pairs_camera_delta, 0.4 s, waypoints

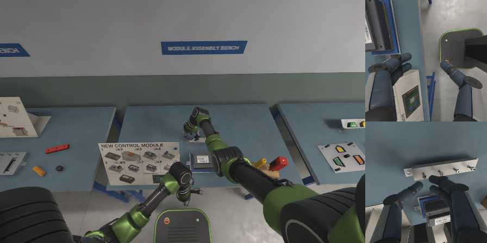R 72 114 1023, 18 65 74, 98 -13 -13, 12, tips 0 -15 145, 12 14 147, -12 14 147. L 37 367 794, 25 39 88, -14 92 -37, 58, tips 0 38 145, 12 -37 147, -12 -37 146. Base. Camera 968, 0 -58 -82

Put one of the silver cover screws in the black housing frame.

R: position x=+1 y=+10 z=+20 grip=+1 thumb thumb_x=+0 thumb_y=+0 thumb_z=+0 index index_x=+0 index_y=+0 index_z=+0 middle middle_x=+0 middle_y=+0 middle_z=+0 | L: position x=-1 y=+0 z=+0 grip=-1 thumb thumb_x=+0 thumb_y=-1 thumb_z=+0 index index_x=+0 index_y=-1 index_z=+0 middle middle_x=+0 middle_y=-1 middle_z=+0 | base forward=+0 left=+0 turn_left=+0.0
